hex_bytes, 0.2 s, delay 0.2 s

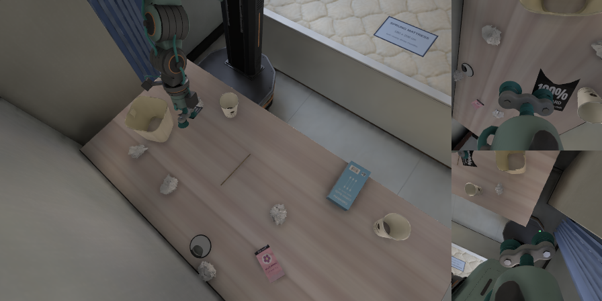R -377 339 689, 11 99 -12, -99 11 5, 40. L -178 606 354, 3 95 -33, 41 29 87, 0. Camera 780, -10 92 38, 99 10 0

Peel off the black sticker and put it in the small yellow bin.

800800800800800800000A207C776383B85276FFFF
